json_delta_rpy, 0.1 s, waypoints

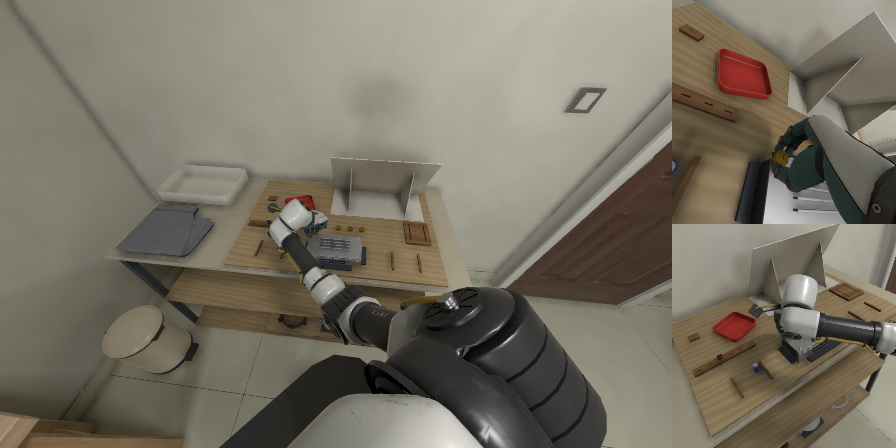R 559 -348 78, 0 0 -100, 48 -88 0, 15, tips 16 32 123, 24 62 125, 5 62 125, -10 40 61, -21 39 55. Base. Head -39 45. Camera 59 -54 719, 54 -44 -72, -63 -78 0

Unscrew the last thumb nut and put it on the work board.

{"arm": {"position": {"x": -1.0, "y": -0.3, "z": 1.2}, "rotation": {"roll": 0.1, "pitch": 0.0, "yaw": 17.1}, "grip": 0.00, "thumb": {"thumb_x": 2.4, "thumb_y": 29.7, "thumb_z": -12.9}, "index": {"index_x": -3.3, "index_y": -17.8, "index_z": -6.9}, "middle": {"middle_x": -0.2, "middle_y": -14.5, "middle_z": -6.7}, "ring": {"ring_x": 0.0, "ring_y": 0.1, "ring_z": -1.2}, "little": {"little_x": 0.0, "little_y": -0.2, "little_z": -1.3}}, "base": {"forward": -0.1, "left": -0.1, "turn_left": 0.0}, "head": {"pan": 0.3, "tilt": -0.1}}
